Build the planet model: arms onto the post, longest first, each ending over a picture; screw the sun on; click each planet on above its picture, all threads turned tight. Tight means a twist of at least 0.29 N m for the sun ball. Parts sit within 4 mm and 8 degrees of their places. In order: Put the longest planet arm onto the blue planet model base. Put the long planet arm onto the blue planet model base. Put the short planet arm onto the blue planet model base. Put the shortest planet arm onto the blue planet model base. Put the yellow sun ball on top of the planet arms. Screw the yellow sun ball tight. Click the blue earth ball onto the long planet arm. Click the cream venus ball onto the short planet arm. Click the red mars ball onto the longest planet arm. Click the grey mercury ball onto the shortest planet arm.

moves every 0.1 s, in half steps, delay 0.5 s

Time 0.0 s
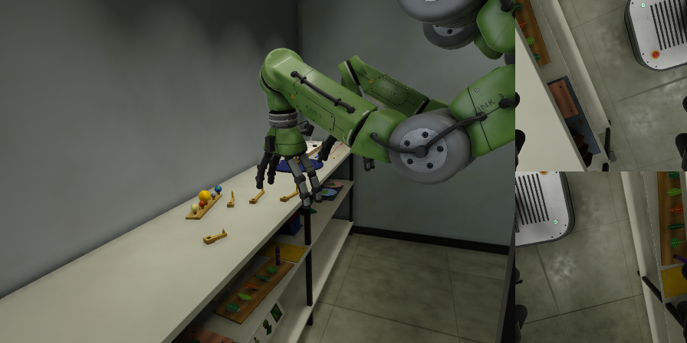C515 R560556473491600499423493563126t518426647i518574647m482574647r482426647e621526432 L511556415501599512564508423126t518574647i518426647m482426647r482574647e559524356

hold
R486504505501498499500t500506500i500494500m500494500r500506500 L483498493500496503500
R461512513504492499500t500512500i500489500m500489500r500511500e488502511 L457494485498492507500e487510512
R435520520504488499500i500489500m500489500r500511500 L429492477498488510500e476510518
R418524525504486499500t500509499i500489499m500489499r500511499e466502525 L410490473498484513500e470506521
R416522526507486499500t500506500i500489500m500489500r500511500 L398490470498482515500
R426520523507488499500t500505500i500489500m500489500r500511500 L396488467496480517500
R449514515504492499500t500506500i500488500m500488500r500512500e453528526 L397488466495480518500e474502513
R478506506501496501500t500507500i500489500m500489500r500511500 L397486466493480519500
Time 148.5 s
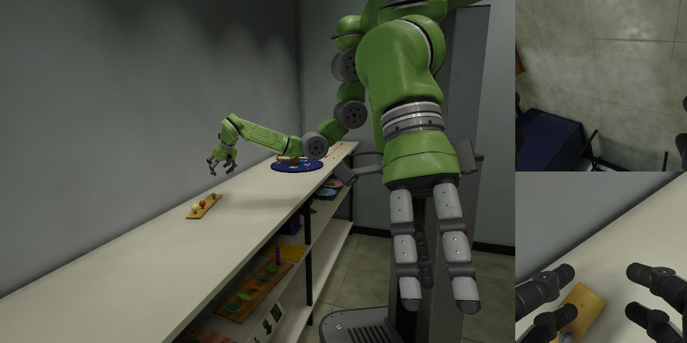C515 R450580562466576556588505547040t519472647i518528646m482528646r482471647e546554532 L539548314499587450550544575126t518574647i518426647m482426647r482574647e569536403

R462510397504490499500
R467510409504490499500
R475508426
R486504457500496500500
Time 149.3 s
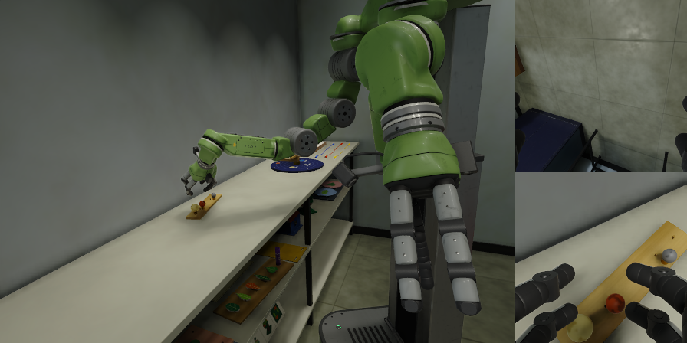C515 R434584520460572557582500558040t519472647i518528646m482528646r482471647e531545514 L539548313499587450550544575126t518574647i518426647m482426647r482574647e570536403

hold
R503498503
hold
hold
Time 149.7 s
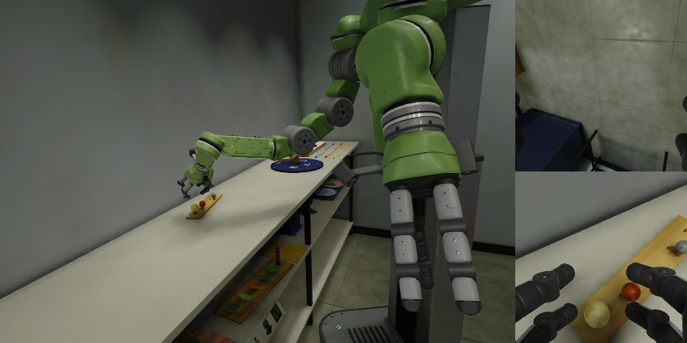C515 R434585518459572556581500559040t519472647i518528646m482528646r482471647e530544513 L539548314499587450550544575126t518574647i518426647m482426647r482574647e570536403

hold
R497524503
R491548502
R490554501
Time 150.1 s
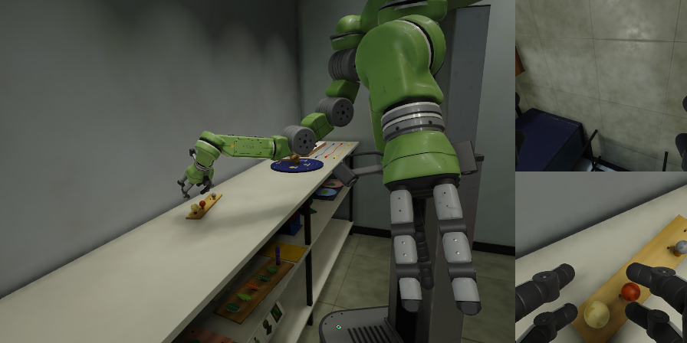C515 R434584518459572556581500559040t519472647i518528646m482528646r482471647e531545513 L539548313499587450550544575126t518574647i518426647m482426647r482574647e570536403

R494544500t500503500i500497500m500498500r500503500
R500534500t500505500i500495500m500495500r500505500
R503526500
R501512501t500505500i500495500m500495500r500505500
Rt500505500i500495500m500496500r500505500
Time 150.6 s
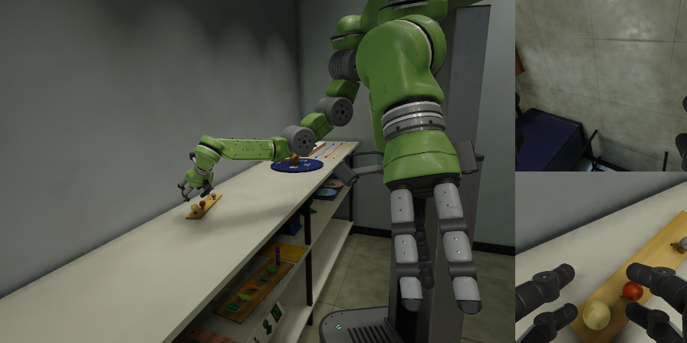C515 R433589519459572556581500558040t519472647i518528646m482528646r482471647e530545513 L539548314499587450550544575126t518574647i518426647m482426647r482574647e570536403

Rt500505500i500495500m500496500r500505500
Rt500505500i500495500m500496500r500505500
Rt500505500i500495500m500495500r500505500
Rt500505500i500495500m500501500r500499500
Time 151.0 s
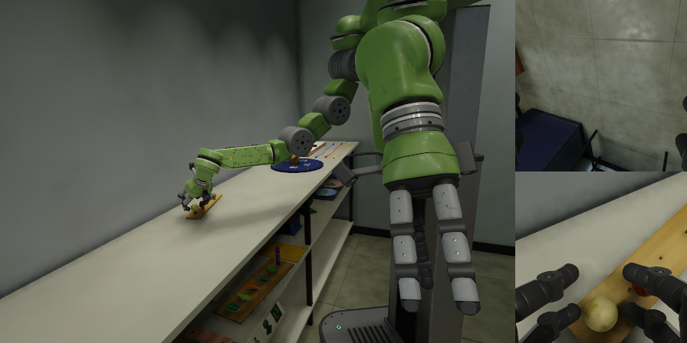C515 R432598518459572556581500558032t519476647i518524646m482524646r482476646e529545513 L539548314499587450550544575126t518574647i518426647m482426647r482574647e570536403

Rt500505500i500495500m500501500r500499500
Rt500505500i500495500
Rt500505500i500495500
Rt500505500i500495500
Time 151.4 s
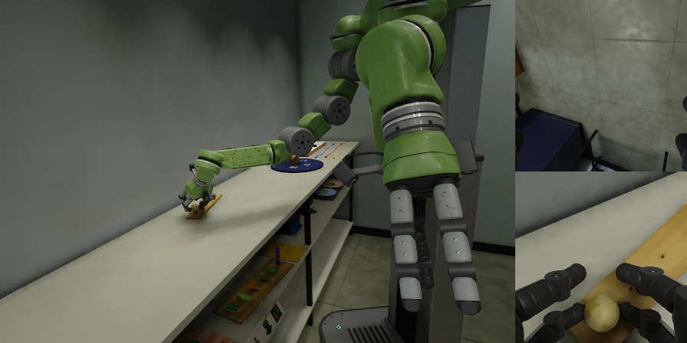C515 R432598518459572556581500559020t519482647i518519646m482521647r482480647e529545513 L539548314499587450550544575126t518574647i518426647m482426647r482574647e570536403

Rt500505500i500495500
Rt500505500i500495500
Ri500495500
Rt500502499i500497499m500495499r500505499
